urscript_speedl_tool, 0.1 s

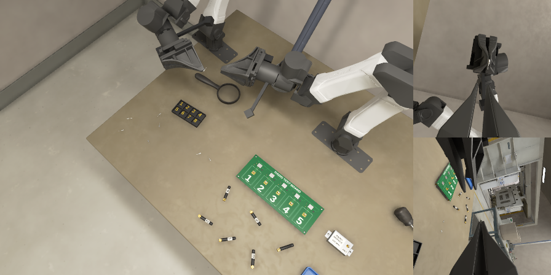R -36 676 522, 45 14 -88, -3 -99 -17, 2. L 32 684 514, -90 -6 42, 0 -99 -14, 13. Camera 888, -3 91 41, 100 3 0

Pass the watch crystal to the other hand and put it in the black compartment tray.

speedl(in_tool([0.000, 0.000, 0.000, 0.00, 0.00, 0.00]), a=5) # right
rq_move(255) # right
speedl(in_tool([0.018, 0.006, 0.050, -0.01, -0.05, -0.06]), a=5) # left
rq_move(209) # left
